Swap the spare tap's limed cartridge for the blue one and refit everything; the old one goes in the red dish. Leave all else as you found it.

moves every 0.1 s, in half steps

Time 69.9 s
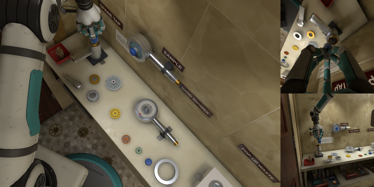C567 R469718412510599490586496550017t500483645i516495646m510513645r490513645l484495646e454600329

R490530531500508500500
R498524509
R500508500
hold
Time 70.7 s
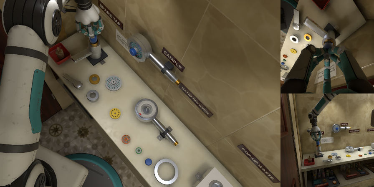C567 R467722414510599490587496549017t500483645i516495645m510513645r490513645l484494646e453608333

R505496497
hold
hold
R501498496
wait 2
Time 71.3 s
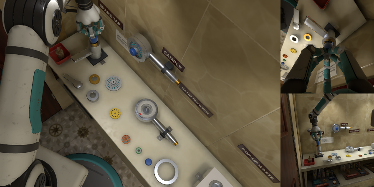C567 R468722414510599490587496549017t500483645i516495645m510513645r490513645l484494646e453607333

R501502498503502503500
R501506498
R501508498500500503500
R500510497
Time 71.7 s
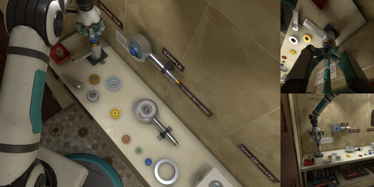C567 R468724415508599491588497548017t500483645i516495645m510513645r490513645l484494646e454608333

R500510497
R501508496
R501508496
R501512496
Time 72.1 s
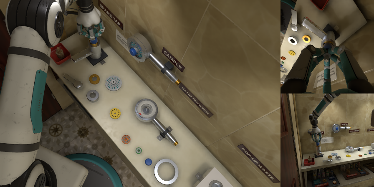C567 R468726415508599491588497548017t500483645i516495645m510513645r490513645l484494646e454609333

R501514496
R501514496
R501512496i481505488l519507488
R501512496
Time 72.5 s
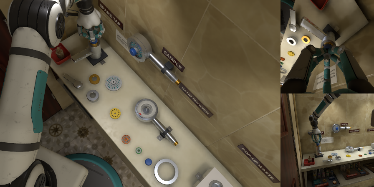C567 R468728415508599491588497548017t500483645i516495645m509513645r490513645l484494646e454611334

R501514496
R501514496
R501514496
R501514496
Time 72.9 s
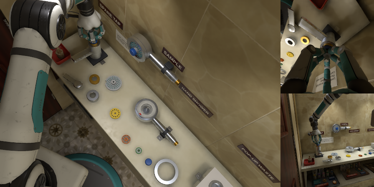C567 R468731415508599491588497548017t500483645i516495645m509513645r490513645l484494646e454613334

R501514496
R501514496
R501514496
R501514496
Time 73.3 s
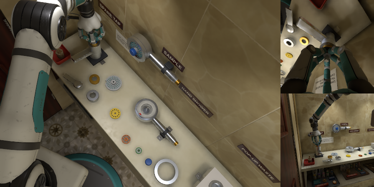C567 R468733415508599491588497548017t500483645i516495645m509513645r490513645l484494646e454615335

R501514496r511486490
R501512496
R501508496
hold
hold
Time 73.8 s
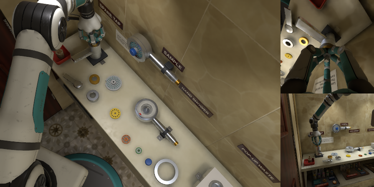C567 R468734415508599491588497548017t500483645i516495645m509513645r490513645l484495646e454616335

R501502496t500509495i486504492m492488492r508490493l514505492
R501496496t500503499i496501498m498496498r502497498l504501498
Rt500499500i501500500m500501500r499500500l499500500
R501496496
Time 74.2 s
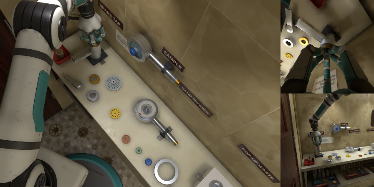C567 R468734415508599491588497548021t500481645i518494646m510515646r489515646l482494646e454615335

Rm500500499r500500499
Rt500499499i500500499m500500499r500500499l500500499
Rt500497500i502499500m502502500r498502500l497499500
R500492497502500501500t500491500i508497500m505507500r495507500l491497500
R501472496505500504500t500488501i512496501m508511501r493510501l488496501
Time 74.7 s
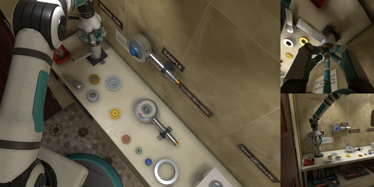C567 R468733415508599492588497548032t500475645i522493645m514519645r486519645l477492646e454615335

R502452494509500508500t500487501i513496501m508511501r492511501l487496501
R501436490511496509500t500488501i512496501m508510501r493511501l488496501
R502436479509492511500t500489500i511496500m507510500r493510500l489496500
R503460453506482508500t500489500i511496500m507510500r493510500l489496500
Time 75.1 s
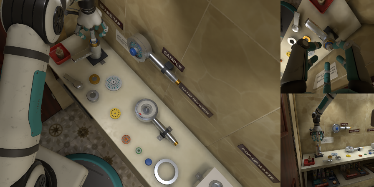C567 R468721412501600499585499552063t500459646i537488646m523532646r477531646l463488647e456601330

R504490427505470504500i509497500l491497500
R504508409502464501500
R505516402499460502500r498502500
R505530402497460500500l499500500
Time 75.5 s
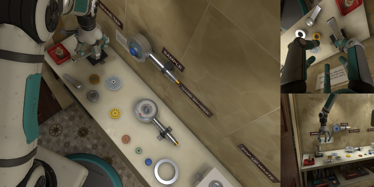C567 R469723392500600500567500574076t500454646i544485646m527537646r473537646l456485647e457588322

R505546410498464499500
R504568430500472500500
R503584453500482500500
R501594474500490500500
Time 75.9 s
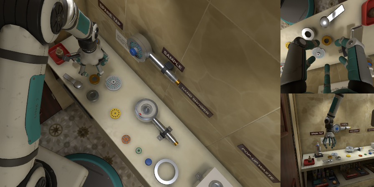C567 R469740379500600500552500585076t500454646i544485646m527537646r472537646l456485647e459590323

R501592490
R501574496
R501550496
R501524496
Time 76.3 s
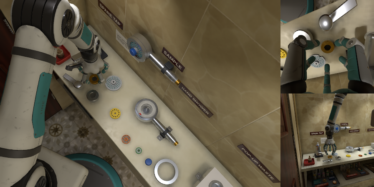C567 R469755378500600500552500586076t500454646i544485646m527537646r472537646l456485647e460602329

hold
R501498498
hold
R501502498t500501500i499501500m499499500r501499500l502501500
R500520500t500504500i495502500m497496500r503497500l505502500
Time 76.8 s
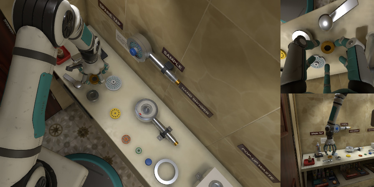C567 R469755378500600500552500586076t500454646i544486646m527537646r472537646l456486647e460603330

R498540499t500508500i492503500m495493500r505494500l508503500
R498546499t500510500i490503500m494491500r506492500l510503500
R500540500t500511500i489503500m493491500r507491500l511503500
R501522498t500511500i489503500m493491500r507491500l511504500
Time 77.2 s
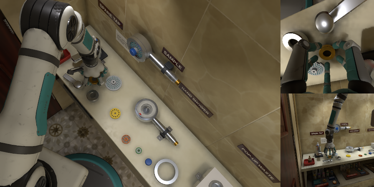C567 R469765379500600500552500586055t500465646i534489647m521528647r479529646l466489647e461611333

R501506496t500511500i489504500m493491500r507491500l511504500
Rt500499500i498501500m500499500r504495500l501500500
Rt500505497i492503496m495492495r504493496l509502495
Rt500511494i484505491m489484490r509486491l518505490
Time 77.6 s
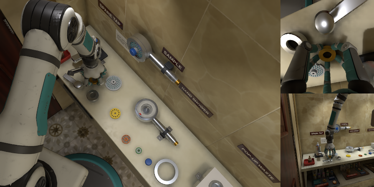C567 R469765378500600500552500586047t500468647i530490647m518525647r482525647l470490647e461611333

Rt500517493i477508488m486480488r513482489l523508488
Rt500516493i478508489
Rr512484490
hold
hold
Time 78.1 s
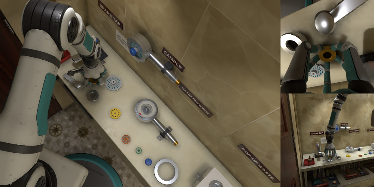C567 R469766378500600500552500586044t500470646i529490646m518525646r483524646l472491646e461612333

R501470498
R501440498
R500414497
R500398497
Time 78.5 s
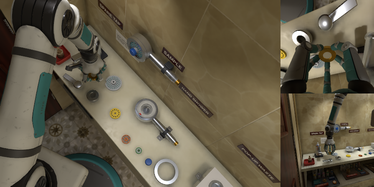C567 R469752378500600501552499586044t500470646i529490646m518525646r483524646l472491646e460602329

R501388498
R501388498499496502500
R500400506499480502500
R501416517498460499500
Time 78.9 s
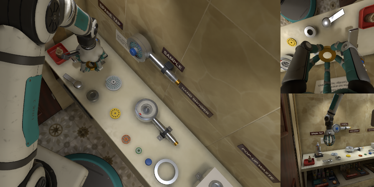C567 R469729380500600500542500591044t500470646i529490646m518525646r483524646l472491646e458586320

R501444524498444499500
R500466528500434500500
R500480531500426500500
R500486531500424500500
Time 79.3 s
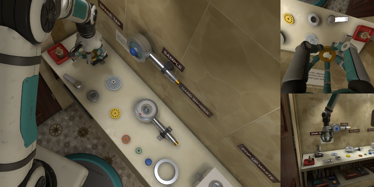C567 R469722387500600500491500600044t500470646i529490646m518525646r483524646l472491646e457583318

R500488531500424500500
R500490531500424500500m488481490r512484491l522506490
R500492531500422500500
R500492531500422500500
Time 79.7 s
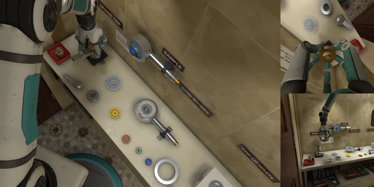C567 R469720394500600500438500578044t500470646i529490646m518525646r483524646l472490646e457587321

R501492533502424501500
R500494531502424501500
R500492531501422498500
R500494531501422498500
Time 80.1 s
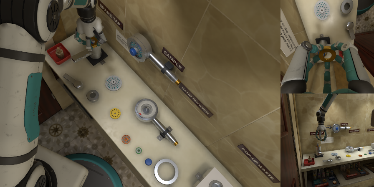C567 R468719402500600500405500530044t500470646i529490646m518525646r483524646l472490646e457591324

R500494531502424501500
R500496531500424500500
R501496530501426498500
R501498527500432500500
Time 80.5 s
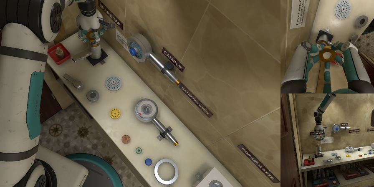C567 R468719409500600500403500474044t500470646i529490646m518525646r483524646l472490646e456596327

R501500524502442501500
R500508518502450501500
R500524513501460498500
R499542510501470498500
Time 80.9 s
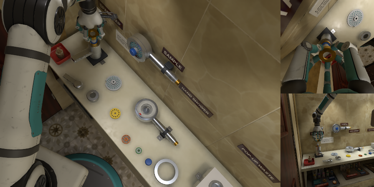C567 R468723413500600500418500442044t500470646i529490646m518525646r483524646l472490646e456601329

R500550506500484500500
R503546500
R503526497
R501506496
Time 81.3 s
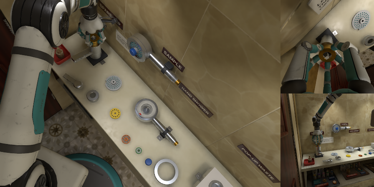C567 R468732414500600500421500439044t500470646i529490646m518525646r483524646l472490646e457608332

Ri478509488m488480489
hold
R500498497
R498502499
R497506500
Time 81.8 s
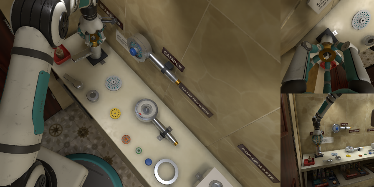C567 R468732414500600500421500439044t500470646i529490646m518525646r483524646l472490646e457608333

R500506500
R501508498
R503508497
R501508496
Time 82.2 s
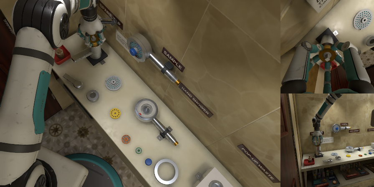C567 R468734414500600500421500439044t500470646i529490646m518525646r483524646l472490646e457610333

R500508497
R500508497
R500504497
hold
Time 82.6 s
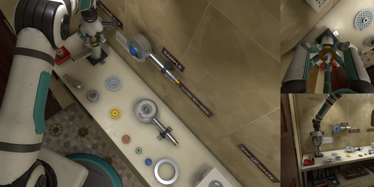C567 R468736415500600500421500439044t500470646i529490646m518525646r483524645l472490646e457611334

hold
R500502497500542500500
R500502497500586500500m489480490r511485492l521506490
R500502497502602501500
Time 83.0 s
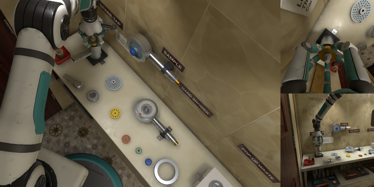C567 R468736415501600500406501466044t500470646i529490646m518524646r483524645l472491646e457611334

R500502497502604501500
R500502494499604502500
R500502494499604502500
R498502496500604500500
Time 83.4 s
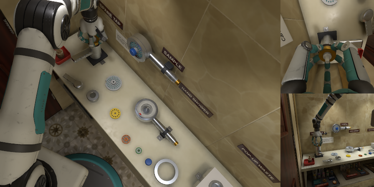C567 R468736415500600500409500542044t500470646i529490646m518524646r483524646l472491646e457611334

R500502494500604500500
R500502494502604501500
R498502496502604501500
R498502496499604502500i479510489r511484492
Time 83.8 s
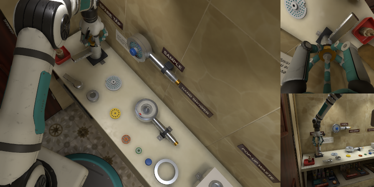C567 R468736415500600501456500590044t500470646i529490646m518524646r483524646l472491646e457611333

R498502496499604502500
R498502496500604500500
R500502494500604500500
R500502494502604501500
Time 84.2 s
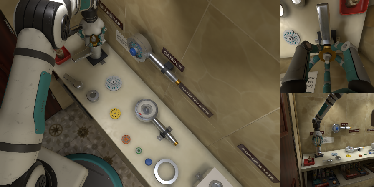C567 R468736414501600500541500591044t500470646i529490646m518525646r483525646l472491646e457611334

R500502497502604501500
R500502497500604500500
R500502497500604500500
R501502496502604501500
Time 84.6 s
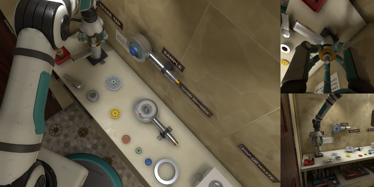C567 R468736414501600500593499536045t500470646i529490646m518525646r483525646l472491646e457611334

R501502496502604501500
R501502496500604500500
R501502496500604500500t501516493i479510489m489479489l521504490
R501502496500604500500
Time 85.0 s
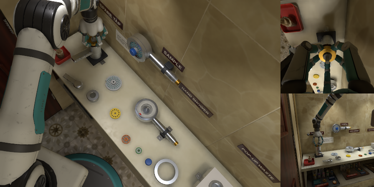C567 R468736414500600500595500469044t500470646i529490646m518525646r483525646l472491646e457611334

R501502496502604501500
R501502496502600501500
R501502496500568500500
R501502496500528500500
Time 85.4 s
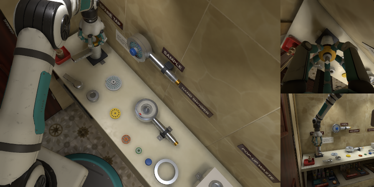C567 R468736414500600500547500412044t500470646i529490646m518525646r483524646l472490646e457611334

hold
hold
R502500494t500510496i487506494m493487494r507490495l513503495
R502498494t500502499i498501499m499498499r501498499l502501499
Rt500499500i501500500m500501500r500501500l499500500
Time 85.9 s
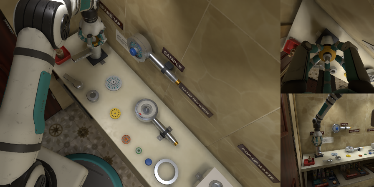C567 R468736414500600500544500410046t500469646i530490646m519525646r482525646l471490647e457611333

R501498496r500501500
Rm500501500r500501500
R501498496500494500500t500500499i500501500m501501500r499501500l500500499
R501498496500458500500t500497500i503499500m503503500r497503500l497499500
R501498496500420500500t500496500i504499500r498503500l496499500
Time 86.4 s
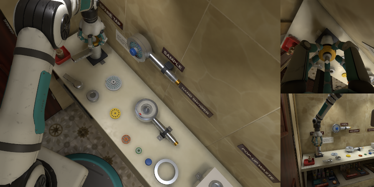C567 R468736414500600500556500417051t500466646i532489647m520527647r481527646l469489646e457611333

R501498498500404500500t500497500
R501498498500402500500t500499500i501500500l497499500
R501498498500400500500r499501500
R500498497500400500500l499500500
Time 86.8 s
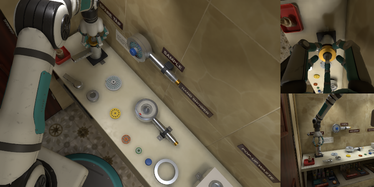C567 R468736414500600500597500477056t500464646i535489647m522529647r479529646l465488647e457611333

R500496497500400500500m500501500
R500496497500402500500t500499500
R501498498500402500500i501500500
R503498497500400500500
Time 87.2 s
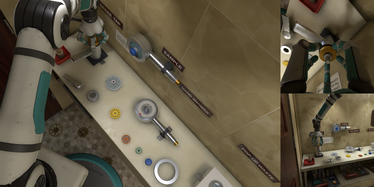C567 R468736414500600500587500550058t500463646i535489646m522530647r479530646l465488647e457611334

R503498497502400501500
R500498497502400501500
R500498497500400500500
R500496497500402500500
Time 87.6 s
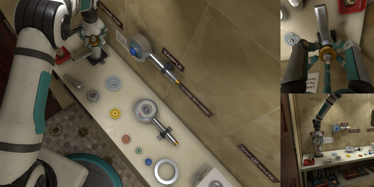C567 R468736414500600500528500596058t500463646i535489647m522530647r479530646l465488647e457611333

R501498498500402500500
R503498497500400500500
R501498496500400500500
R500498497501400498500
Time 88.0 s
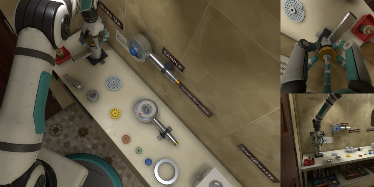C567 R468736414500600500455500589058t500463646i535489647m522530647r479530646l465488647e457611333

R501498498501400498500
R501496498500408500500
R501496496500444500500
R501498496500480500500
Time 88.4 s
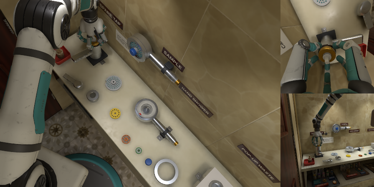C567 R468736414500600500411500546058t500463646i535489647m522530647r479530646l465488647e457611333

hold
hold
Rt500501500i498500500m499498500r500499500l502501500
R501500498t500504500i495501500m497495500r502496500l505502500
Rt500508500i492503500m495493500r504494500l508503500
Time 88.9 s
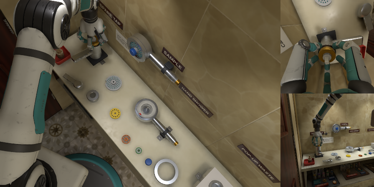C567 R468736414500600500411500545055t500464646i534489647m521528647r479529646l467489647e457611333

Rt500510500i490503500m494492500r506492500l510503500
Rt500509500i495502500m499498500r501500500l500500499
R501498496500508500500t500502499i496502498m496495497r503496498l506502497
R500500497500542500500t500508496i487504494m491487493r508488494l515505493
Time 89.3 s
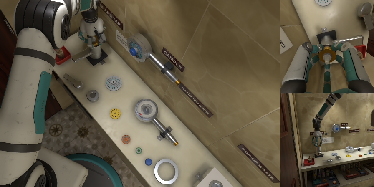C567 R468736414500600500412500547047t500470647i529491647m519526648r481527647l469490647e457611333

R500500497500580500500t500513492i480506489m486480488r513480489l523507489
R501498496502596501500t500515492i479508488m485480487r514480488l524508488
R501496496502598501500i479508489m484481488r513480489
R501496496500600500500i480508490m485482489
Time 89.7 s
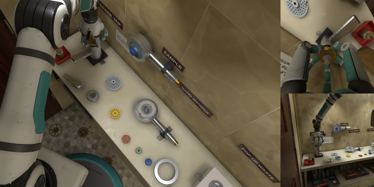C567 R468736414500600500459500591045t500471646i528491646m518524646r482526646l470491646e457611333

R503496497500600500500t500514494r512480489
R503496497500600500500m484482489
R503496497499600502500
R503496497499600502500
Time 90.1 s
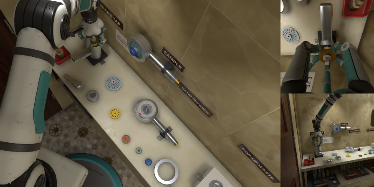C567 R468736414500600500534500594045t500471646i528491646m518524646r482526646l471491646e457611334

R504496495500600500500
R502496494500600500500
R502496494500600500500
R502496494500600500500
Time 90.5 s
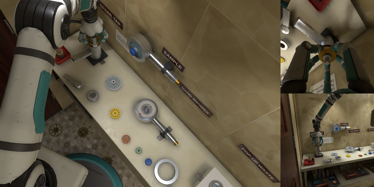C567 R468736415500600500589500545045t500470646i528491646m518524646r482526646l471491646e457611334

R502496494500600500500
R502496494500600500500
R502496494500600500500
R502496494500598500500i480509489m483483488r511480489l523507489
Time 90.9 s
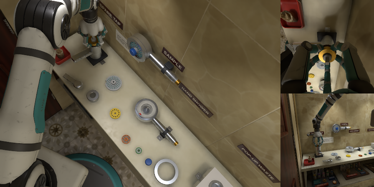C567 R468736415500600500596500471045t500470646i528490646m518524646r482525646l471491646e457611334

R502496494500598500500
R501496493500600500500
R501496493500594500500
R501496493500558500500
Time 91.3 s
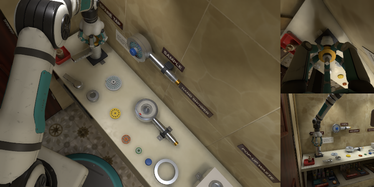C567 R468737415500600500552500414045t500470646i528491646m518524646r482525646l471490646e457611334

R501496493500520500500t500515493m484483489l522509489
hold
hold
R501494493t500508497i489504496m492491496r506490496l512504496
Rt500500501i499500500m500499500r500499500l501500500
